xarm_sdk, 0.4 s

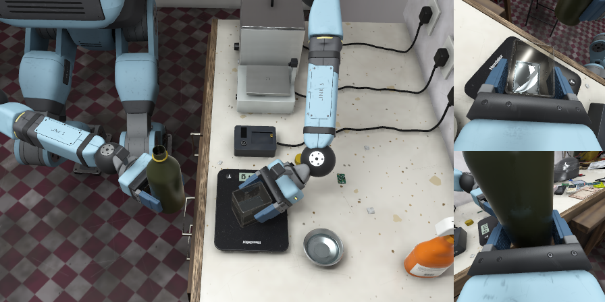R 588 349 811, 54 84 6, 84 -54 0, 70. L 591 544 780, 37 -80 -47, -91 -42 0, 72. Camera 1095 494 1670, -59 -1 -81, -3 100 0
right.set_servo_cartesian([588.1, 348.6, 810.9, 4.0, -86.8, -126.6])
right.set_gripper_position(629)
left.set_servo_cartesian([590.6, 543.8, 779.5, -179.7, -61.7, -65.3])
left.set_gripper_position(654)

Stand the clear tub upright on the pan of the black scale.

right.set_servo_cartesian([588.1, 348.6, 811.2, 4.2, -86.7, -126.8])
right.set_gripper_position(579)
left.set_servo_cartesian([589.6, 546.3, 780.6, -179.5, -61.5, -65.6])
left.set_gripper_position(776)
